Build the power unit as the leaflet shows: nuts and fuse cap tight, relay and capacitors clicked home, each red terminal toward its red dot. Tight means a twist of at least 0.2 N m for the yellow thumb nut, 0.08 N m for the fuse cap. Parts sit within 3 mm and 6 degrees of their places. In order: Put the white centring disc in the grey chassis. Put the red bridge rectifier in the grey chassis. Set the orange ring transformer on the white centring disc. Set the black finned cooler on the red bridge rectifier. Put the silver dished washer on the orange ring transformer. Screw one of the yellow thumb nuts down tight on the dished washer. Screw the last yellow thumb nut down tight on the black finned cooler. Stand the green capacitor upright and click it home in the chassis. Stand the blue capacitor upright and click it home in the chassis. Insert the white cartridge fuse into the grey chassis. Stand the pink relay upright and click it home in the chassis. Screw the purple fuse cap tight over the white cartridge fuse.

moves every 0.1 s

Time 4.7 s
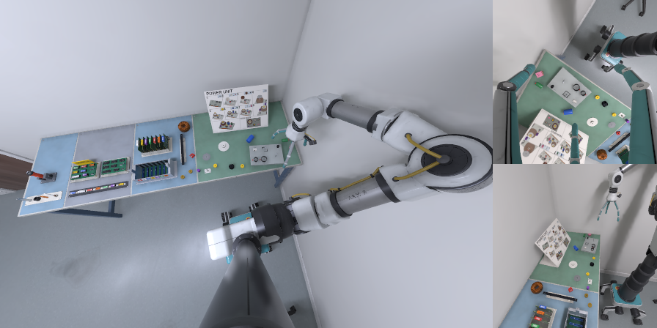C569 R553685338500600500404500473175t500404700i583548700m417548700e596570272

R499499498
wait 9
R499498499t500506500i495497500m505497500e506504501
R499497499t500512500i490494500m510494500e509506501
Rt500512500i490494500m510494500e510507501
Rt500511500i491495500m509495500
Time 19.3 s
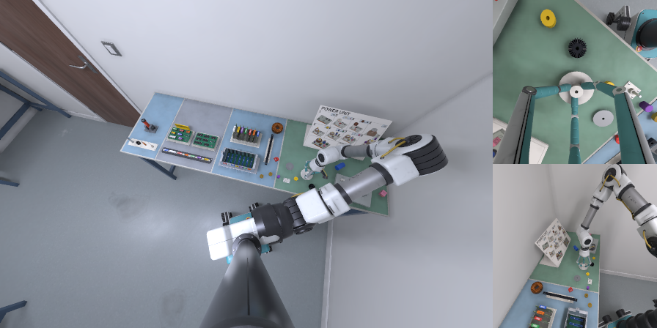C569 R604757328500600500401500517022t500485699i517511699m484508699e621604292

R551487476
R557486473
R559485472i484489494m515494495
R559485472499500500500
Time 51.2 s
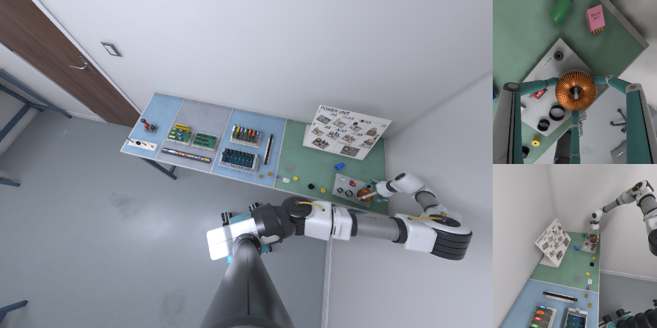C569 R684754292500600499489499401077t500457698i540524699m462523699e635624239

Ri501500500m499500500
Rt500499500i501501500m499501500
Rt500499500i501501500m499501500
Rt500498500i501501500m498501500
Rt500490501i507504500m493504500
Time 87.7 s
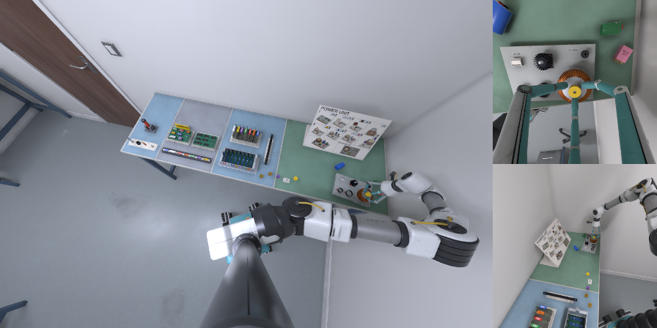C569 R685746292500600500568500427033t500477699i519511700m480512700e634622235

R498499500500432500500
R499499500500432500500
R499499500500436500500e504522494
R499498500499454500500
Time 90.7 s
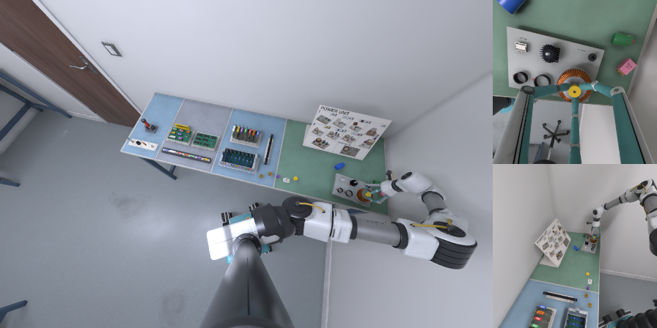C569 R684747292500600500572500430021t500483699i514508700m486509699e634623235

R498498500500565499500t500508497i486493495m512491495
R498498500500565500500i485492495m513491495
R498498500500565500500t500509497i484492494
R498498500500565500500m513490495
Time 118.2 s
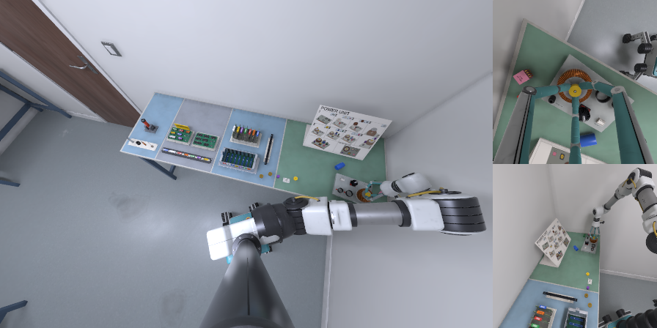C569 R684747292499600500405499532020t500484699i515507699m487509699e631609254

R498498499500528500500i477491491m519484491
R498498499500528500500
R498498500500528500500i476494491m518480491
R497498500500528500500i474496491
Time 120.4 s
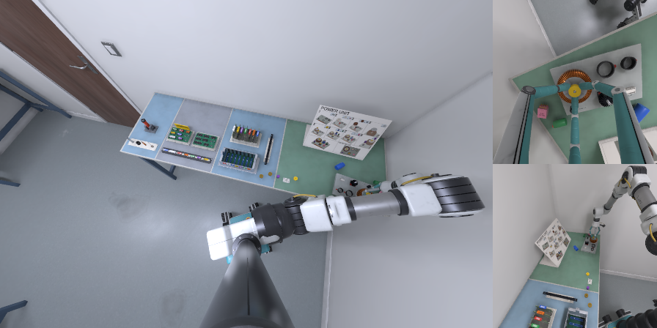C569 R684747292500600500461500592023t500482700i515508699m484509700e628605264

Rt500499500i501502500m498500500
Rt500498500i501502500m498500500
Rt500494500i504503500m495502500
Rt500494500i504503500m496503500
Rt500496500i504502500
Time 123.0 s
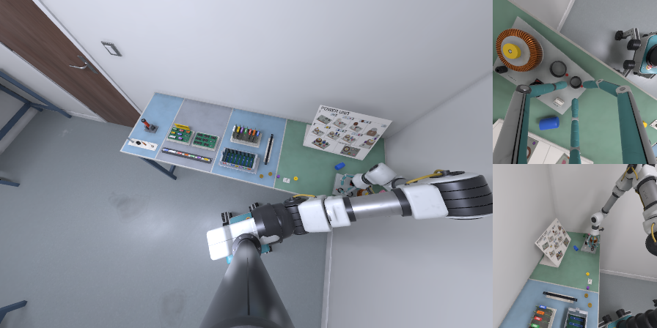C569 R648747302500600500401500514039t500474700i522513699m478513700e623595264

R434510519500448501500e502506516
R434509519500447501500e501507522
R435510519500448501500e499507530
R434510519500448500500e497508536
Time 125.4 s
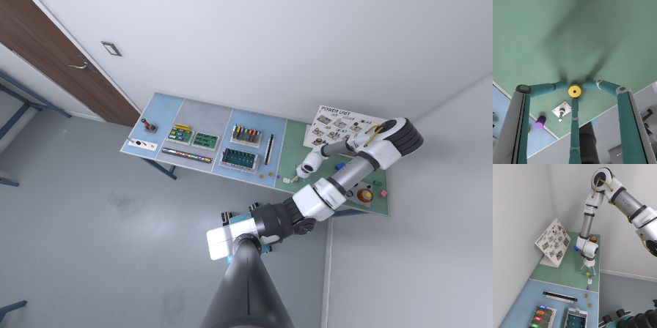C569 R583763321500600500513500401039t500474700i522513699m478513700e613607308

Rt500503500i498499500m503498500
Rt500506500i496498500m505497500
hold
Rt500506500i496498500m505497500
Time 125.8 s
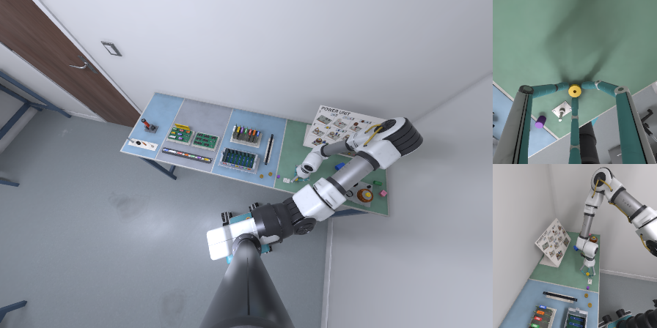C569 R583763321500600500513500401030t500480700i519511699m482511700e613607308

Rt500506500i496497500m505497500
Rt500506500m505497500
Rt500501500i496497501m501499500
Rt500504499i496497499m505496498
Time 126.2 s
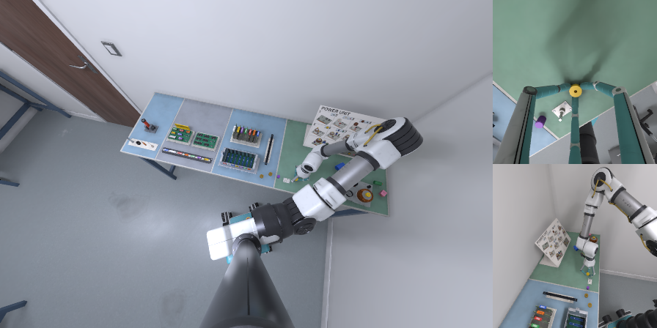C569 R583763321500600500513500401023t500484700i516510700m485509700e613607308

Rt500509496i490494496m511493495
Rt500513495i487493494m515491494
Rt500510497i490494496m512493496
Rt500508498
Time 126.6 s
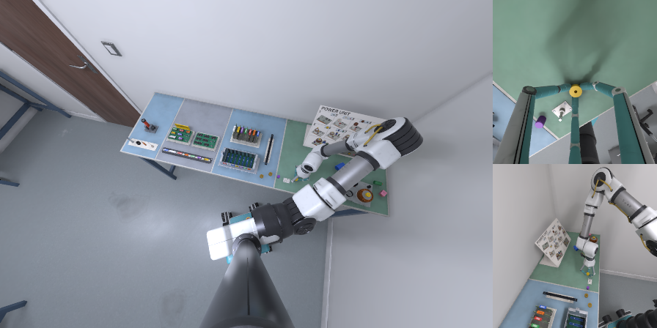C569 R583763321500600500513500401021t500485699i515509699m486509699e613607308

hold
hold
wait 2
R498500497
hold
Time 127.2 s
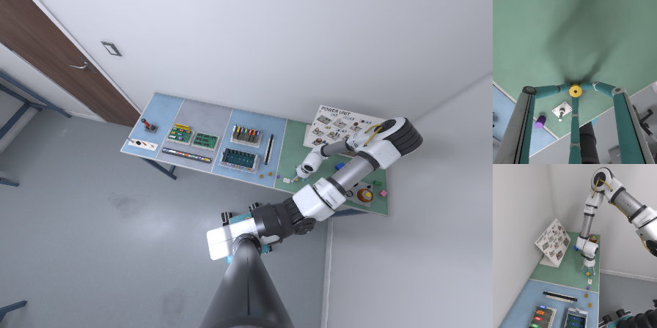C569 R583763321500600500513500401021t500485699i516509699m486509700e613607308

hold
hold
R501497498500499500500i489495496m510492496
R505494498500497500500
R517492497500490500500
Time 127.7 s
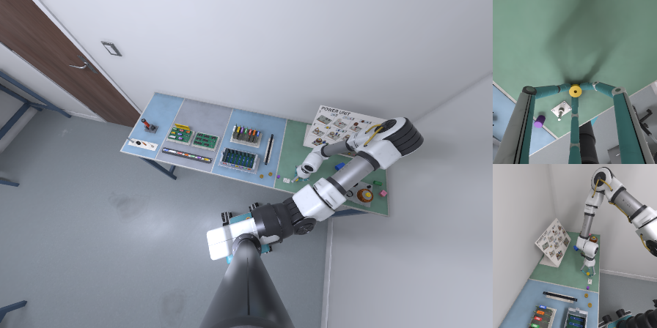C569 R584763321500600500514500401021t500484699i515509699m486508700e613606307

R529491495500483500500
R544490494500474500500
R554489492500469500500m512494496
R560488491500465500500
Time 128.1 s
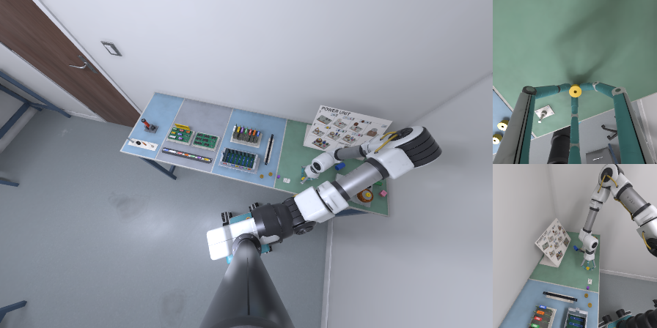C569 R598760320500600500539500408021t500484699i515510699m485508700e619603295

R562488491500462500500
R562488491500461500500
R562488491500461500500t500510497i489492496m513492495
R563488491500461500500t500511496i487491495m515491494
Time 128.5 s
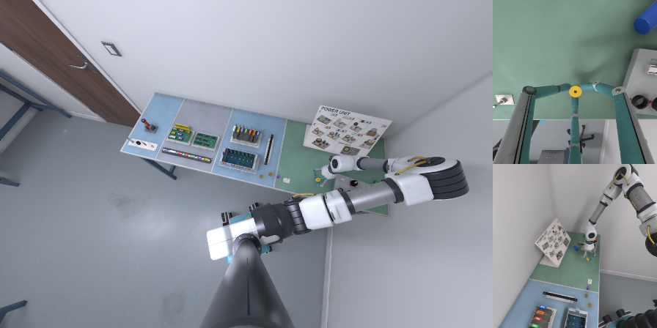C569 R619756317499600500575500434021t500485699i515509699m486509700e628605273

R563487492500461499500t500512496i486491495
R564487492500461499500i485492494m516490494
R563487492500462499500t500510497i487493495m513491495
R564487492500462499500t500511497i486492495m515490494
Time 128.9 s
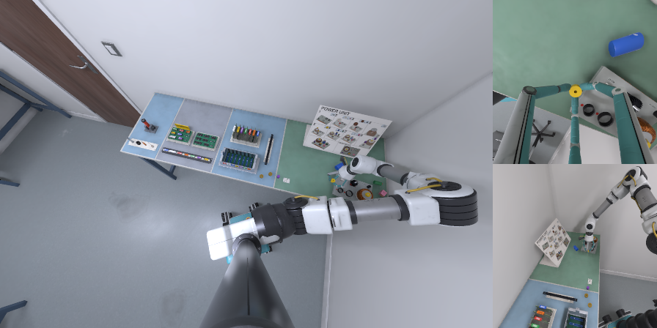C569 R641752315500600500596500473020t500485699i515509699m486509699e632609258

R564487492500462499500t500509497i489493496m513492495
R563487493500462499500
R560488493500464500500t500511496i487492495m515491494
R549490494500469500500i486492494
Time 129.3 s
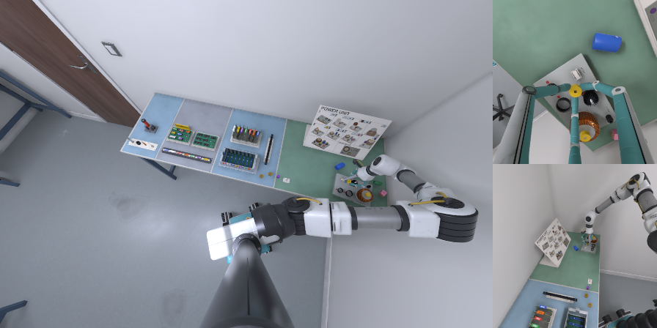C569 R663748313500600500598500517020t500485699i515509699m486509699e634616250

R537492495500477500500i486492495
R521494497500486499500t500511497
hold
hold
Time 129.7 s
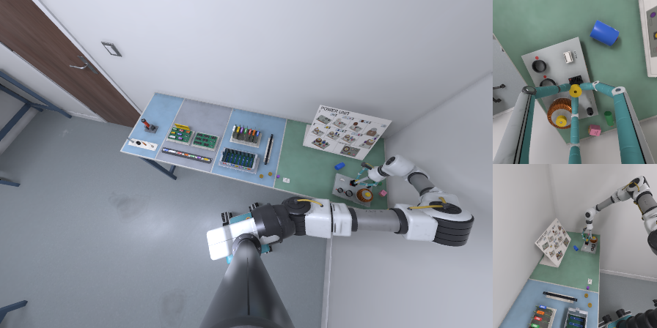C569 R673746312500600500593500538020t500485699i515509699m486509699e635620248

hold
hold
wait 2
R499498501
hold
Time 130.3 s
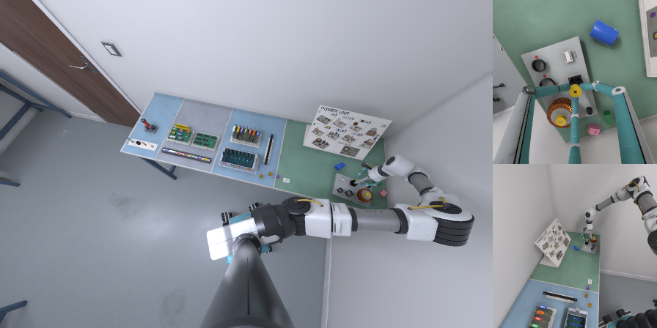C569 R673746312500600500593500538020t500485699i515509699m486509699e635619248

hold
hold
R499501501
R499504501
R499506501
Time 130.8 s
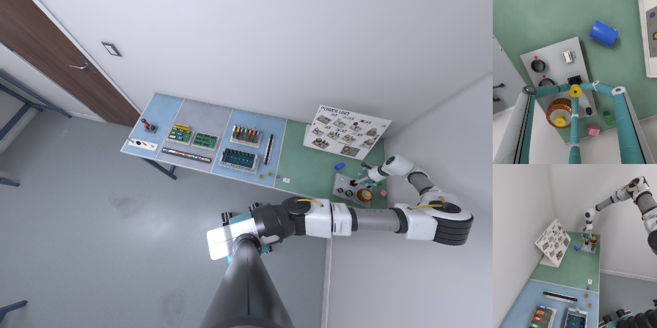C569 R673747312500600500593500538020t500485699i515509699m486509699e635620249

R499507501
R499506500
R498506500
R498504500
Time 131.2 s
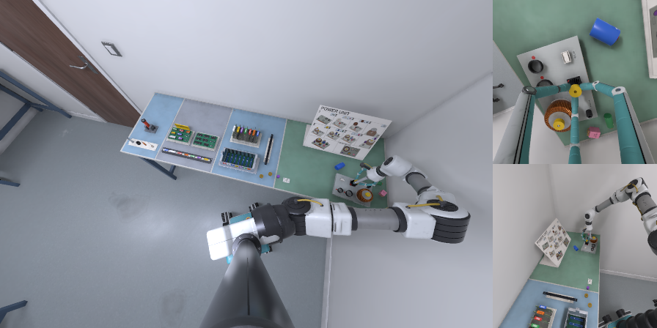C569 R674749312500600500593500538020t500485699i515509699m486508699e636621250

hold
Ri486491494m517490493
hold
Rm516491494
R499499500500503500500
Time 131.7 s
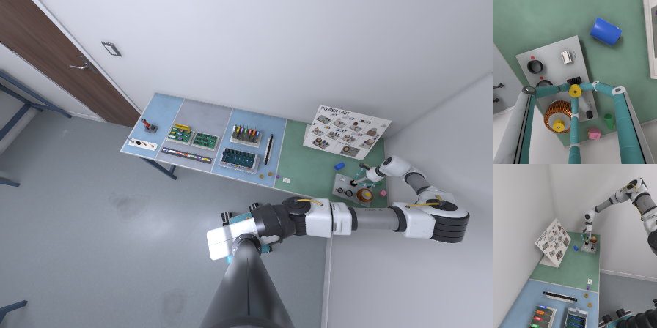C569 R673750312500600500593500538020t500485699i515509698m486508699e636622250

R499499500500521500500
R499499501500542500500
R499499501500557500500
R499499501500563500500
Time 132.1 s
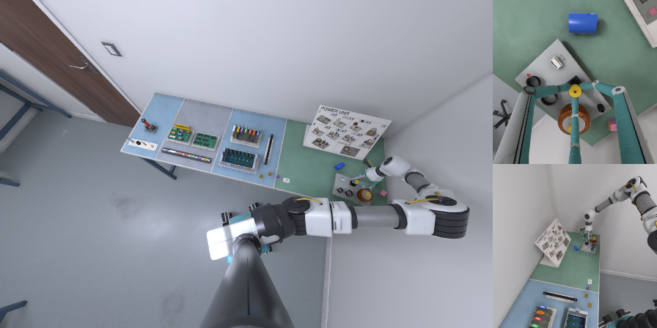C569 R674750312500600499600500491020t500484699i515508698m486509699e635620253

R499499501500565500500t500512496i485493495m516490494
R499499501500565499500
R499499502500565499500
R500499501500565499500
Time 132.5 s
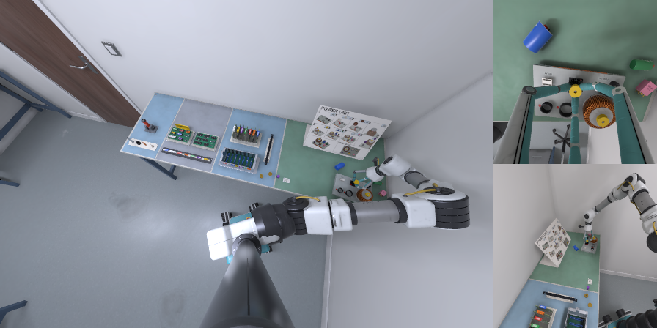C569 R674750313500600499565499424020t500485699i515509699m486509699e634616258

R500499501501565500500
R500499501501565500500
R500499500501565499500
R500499500500565499500
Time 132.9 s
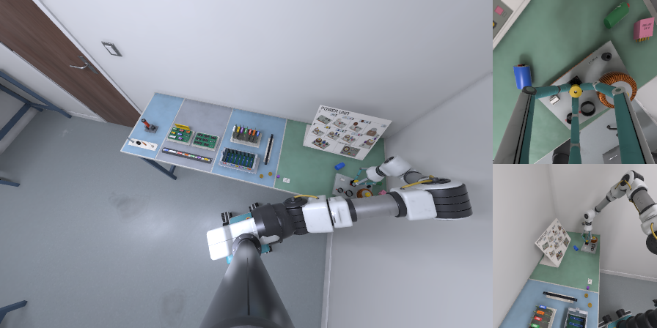C569 R674750313500600500493500400020t500485699i515509699m486509700e632612263

R500499500500565500500t500511497m516488493
R500499500500565500500
R500499500500565500500
R500499500500565499500
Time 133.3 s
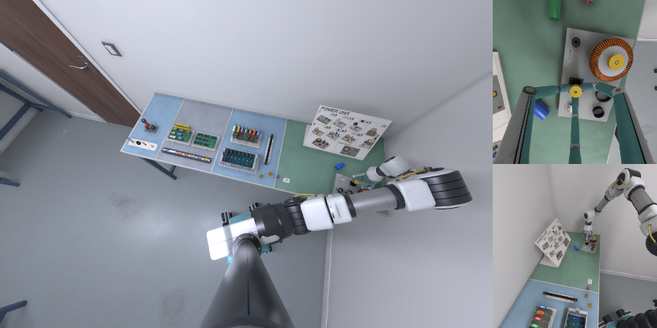C569 R674750313499600500425499433020t500485699i515510699m486509699e630609270

R500499500500564499500
R500499499500564500500
R499499499501565500500
R499499499501565500500
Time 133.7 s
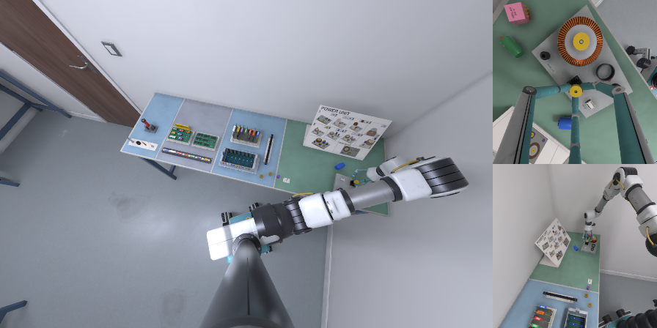C569 R674750312500600500400500504020t500485699i516509699m487509699e627606277

R499499499500565499500
R499499499500564500500
R498499500500565500500t500507498i488495496m510491496
R498499500500565500500
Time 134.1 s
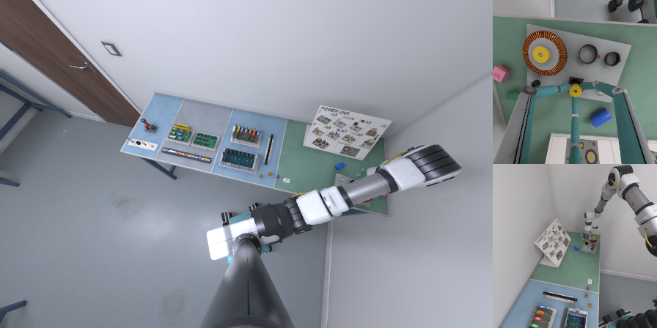C569 R674750312500600500432500573021t500484699i516509699m486508699e624604285

R498499500500565500500t500509497i486495495m511491495
R498499500500562500500t500508498i489496497m509493497
R498499500501548500500t500503499i496499499m503498499
R498499500501527500500t500500499i501500500m500501500
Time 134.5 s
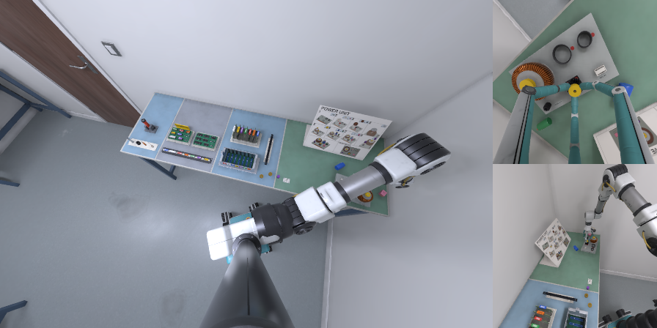C569 R674750312500600500492500600022t500482700i516508699m486508699e620604293

R498499499500493500500t500499500i502501500m499501500
R498499499500463500500t500499500i502502500m499502500
R499499499500444500500t500499500i502502500m498502500
R499499499500437500500t500497500i503502500m497502500
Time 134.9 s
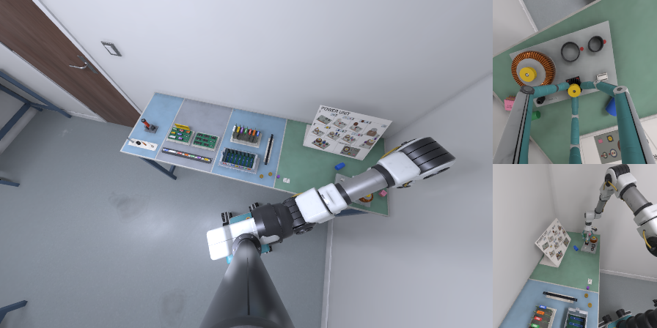C569 R674750312500600500454500589028t500480700i518510699m484510699e621603289

R500499499500435500500i501501500
R499499498500435500500t500497500m498501500
R499498499500435500500t500499500
R499498498500435500500m499500500
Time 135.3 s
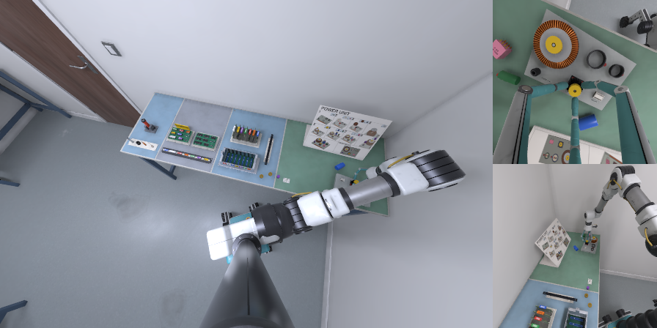C569 R674750312500600500405500531032t500477700i519511699m481511699e625604281

R499498499500435500500i500501501m499500500
R499499499500435500500
R499499499500435500500
R499498499500435499500
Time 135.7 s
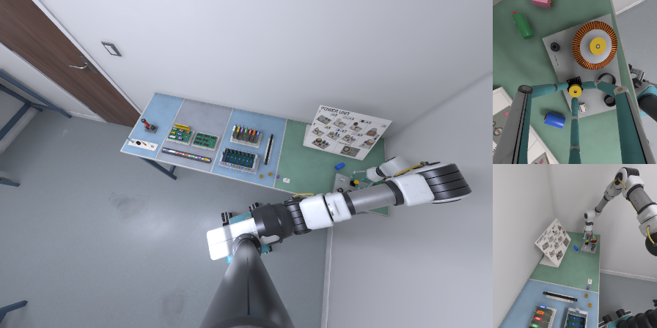C569 R674750312500600500411500455033t500477700i519512700m480511700e628607273

R499498499500435500500
R499498499500435500500
R499499499500435500500
R499499499500435500500
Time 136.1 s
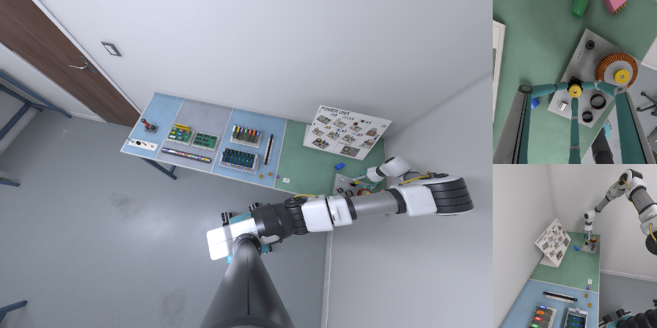C569 R674750312500600500468500405033t500477700i519512700m480511700e631610266

R499499499500436500500
R499498500500436500500
R499499500500435500500
R499498500500435500500
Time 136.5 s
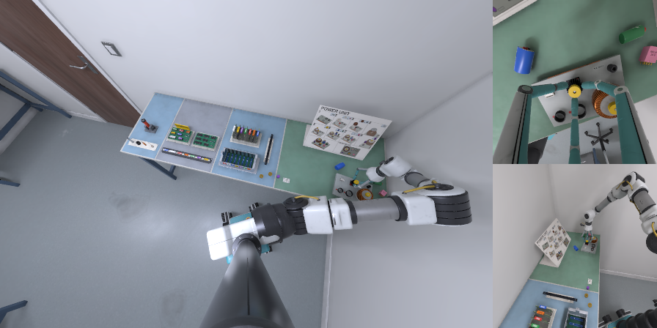C569 R674750312500600500543500410033t500477700i519512700m480511700e633614260

R498499499500435500500
R498498499500435500500
R499499499500435500500
R499498500500435500500
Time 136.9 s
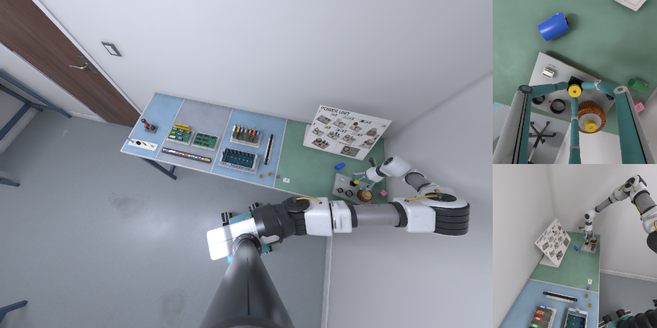C569 R674750312500600500594500466033t500477700i519512700m480511700e635618254

R499498500500435500500
R499498499500439500500
R499499499500457500500
R499499500500477500500
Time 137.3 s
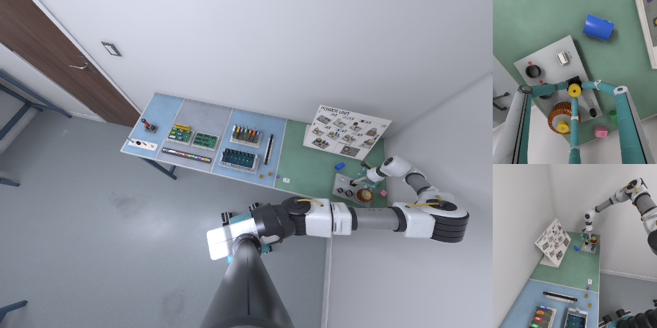C569 R674750312500600500596500529033t500477700i519512700m480511700e636622250

hold
Rt500503500i497498500m503499500
Rt500506500i495497500m504498500
Ri495497500m504498500
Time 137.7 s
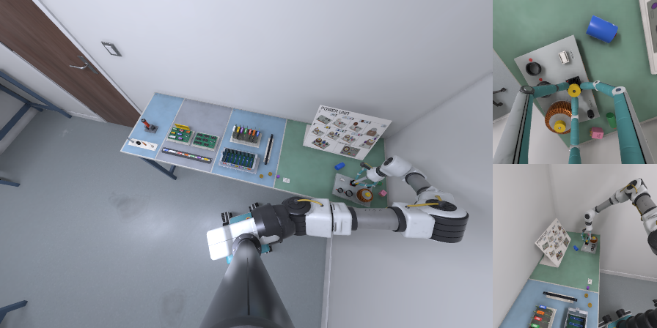C569 R674750312500600500595500533026t500481700i516510700m483510700e636622250

Rt500501500i495497500m504497500
Ri499499500m504497500
Rt500503499i497498499m502499499
Rt500509497i492495496m507497497
Rt500512496i488493495m511494496
Rt500511497
Ri489492496
Rm511493496
hold
Rt500511497i488492496m511492496
hold
R499498499500504500500i488491495m512492495
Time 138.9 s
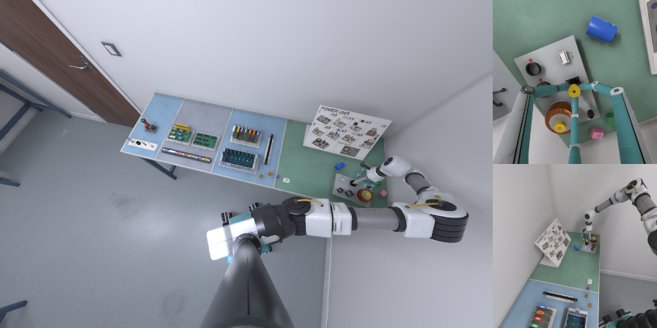C569 R674750312500600500595500532021t500482699i513508699m486508699e636622250

R499498499500522500500
R499498499500542500500t500512496i487491495m513492495
R498498499500557500500m512491495
R498498499500563499500i485493494
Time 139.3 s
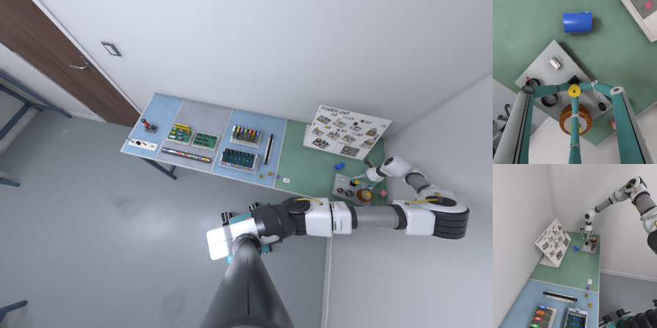C569 R674750312499600500599501485021t500482699i514507700m486509699e635620252

R498498499500565499500t500512496i484493494
R499498499500565500500m513490495
R499498499500565500500i484492494
R499498499500565500500t500513497
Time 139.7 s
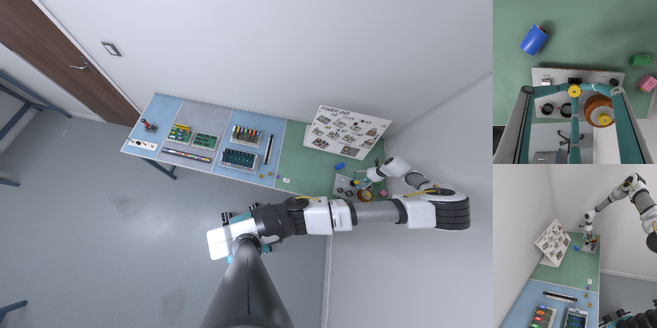C569 R674750312500600500560500420021t500482699i514508699m486508699e634616257

R498498499500565500500i484492494
R498498499500565500500
R498498499500565499500
R498498500500565499500
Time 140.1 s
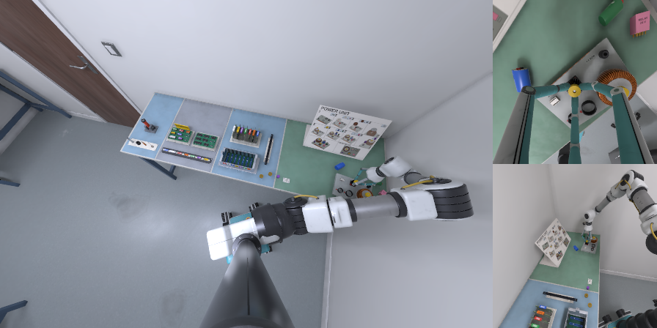C569 R673750312500600500487500401021t500483700i514508699m486508699e632611263

R498498500500565499500
R498498500500565500500
R498498500500565500500
R498498500500564500500
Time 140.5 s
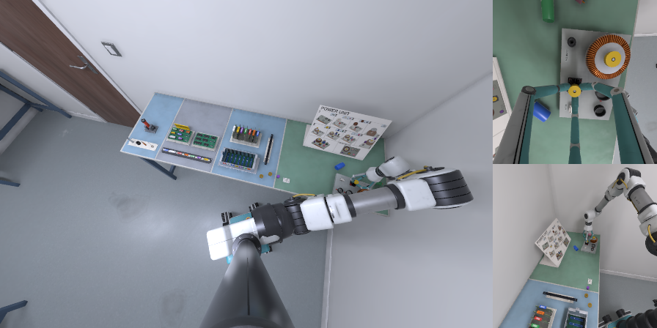C569 R673750312500600500421500439021t500483700i514508700m486509699e629608270

R498498500500564500500
R498498500501565500500
R498498500501565500500
R498498500500565499500
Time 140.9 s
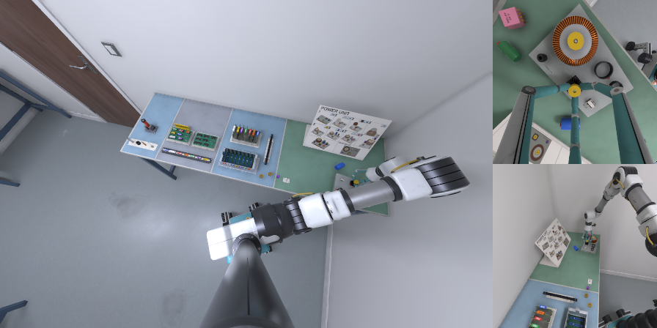C569 R673750312500600500401500511021t500483700i514508700m486508699e626605277

R498498500500564500500
R498499501500564500500
R499498501500565500500
R499498500500565500500
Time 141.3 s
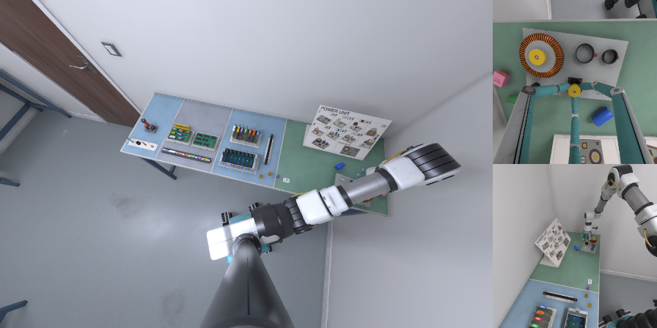C569 R673750312500600500436500577021t500482700i514508699m486508699e623604286

R499498501500565500500
R499499500501562500500t500510497i487494496m510492496
R498499500501548500500t500503499i496498499m503497499
R498498500500527500500t500499500i501500500m500501500
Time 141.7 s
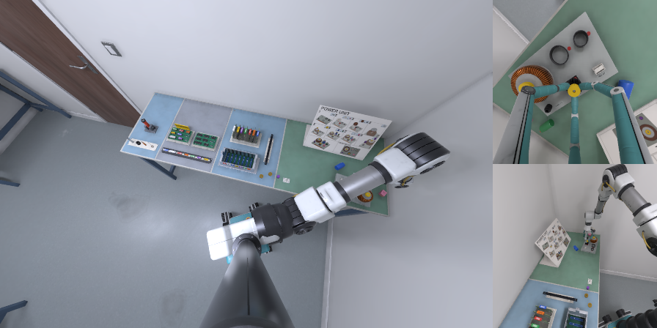C569 R674750312500600500499500600022t500481700i514507700m485508699e619604293

R498498500500493500500i501501500m499501500
R499498500500463500500t500499500i502502500m499501500
R499499499500443500500t500499500i502502500m498501500
R500499498500436500500t500497499i505503500m497502500
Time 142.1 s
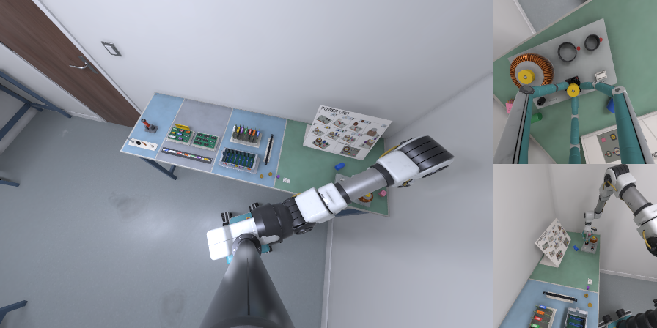C569 R674750313500600500459500591028t500478700i517509700m483510699e621603291

R500499498500435500500m497502500
R499499498500435500500
R499498498500434500500t500501500m499501500
R499498498500434500500t500501500
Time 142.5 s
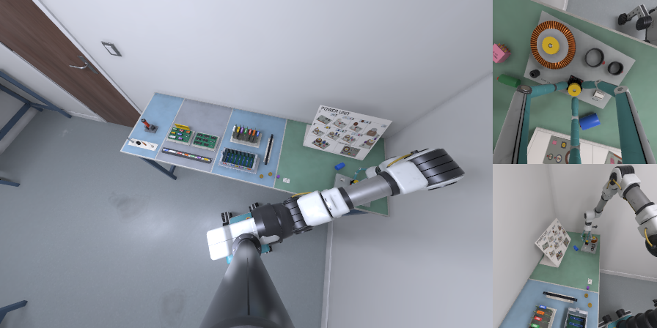C569 R673750312500600500407500536033t500477699i520511700m481511699e625604282

R499498498500434500500m499500500
R499499499500435500500
R499499499500435500500
R499499499500435500500
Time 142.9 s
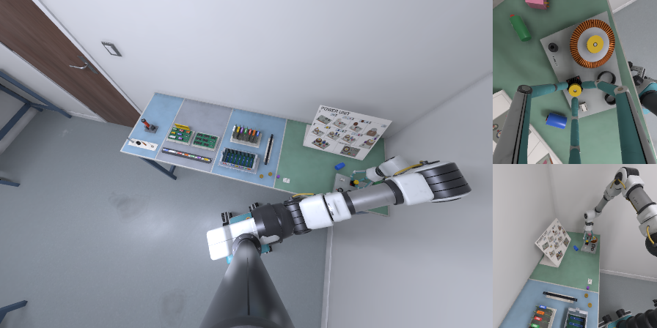C569 R674750312500600500409500459034t500477699i520511700m480511700e628606274

R499498499500435500500
R499498499500435500500
R499498499500434500500
R499499499500434500500
